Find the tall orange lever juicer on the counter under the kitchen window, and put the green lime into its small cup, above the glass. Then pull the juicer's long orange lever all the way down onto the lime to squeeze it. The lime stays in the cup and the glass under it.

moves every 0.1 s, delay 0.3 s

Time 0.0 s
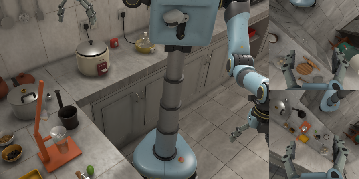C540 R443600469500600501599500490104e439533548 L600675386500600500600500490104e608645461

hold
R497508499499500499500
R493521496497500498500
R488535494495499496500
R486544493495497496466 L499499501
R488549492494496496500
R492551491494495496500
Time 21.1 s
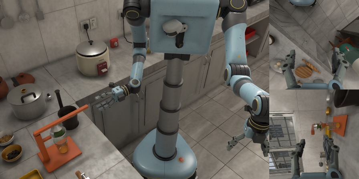C540 R449714479417506445505600504058e505687585 L600688386500600500600500490104e608657461

hold
hold
hold
R501501500
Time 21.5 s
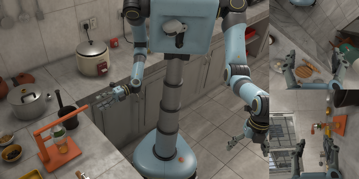C540 R450715479417506444504600503058e507687586 L600688386500600500600500490104e608657461

hold
hold
hold
hold
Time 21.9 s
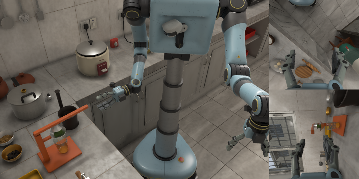C540 R450715479417506444504600503058e507687586 L600688386500600500600500490104e608657461

hold
hold
hold
hold
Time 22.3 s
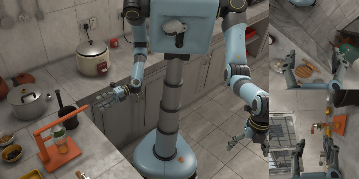C540 R450715479417506444504600503058e507687586 L600688386500600500600500490104e608657461

hold
hold
hold
hold
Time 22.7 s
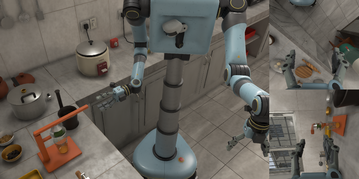C540 R450715479417506444504600503058e507687586 L600688386500600500600500490104e608657461

hold
hold
hold
hold
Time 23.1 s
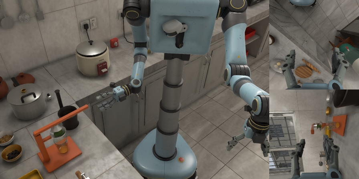C540 R450715479417506444504600503058e507687586 L600688386500600500600500490104e608657461

hold
hold
hold
hold
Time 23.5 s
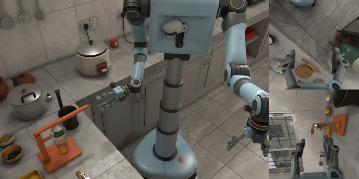C540 R450715479417506444504600503058e507687586 L600688386500600500600500490104e608657461

done
